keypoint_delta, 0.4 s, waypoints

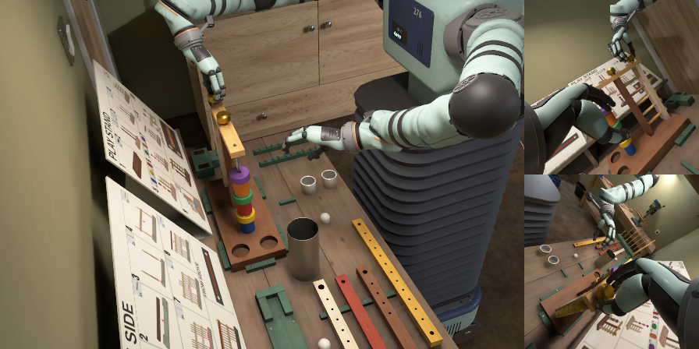R -163 574 990, 1 100 0, 54 -1 -84, 32, tips 13 17 104, 18 62 105, 3 62 105. L 24 661 858, -54 79 29, 83 55 4, 46, tips 13 -10 104, 18 -69 105, 3 -69 105. Base. Camera 882, -6 64 77, 100 9 0

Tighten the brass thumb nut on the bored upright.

R500499500501501494492501505t500504500i500496500m500495500 L500500500504503500496498499t500500500i500500500m500500500 B500500500
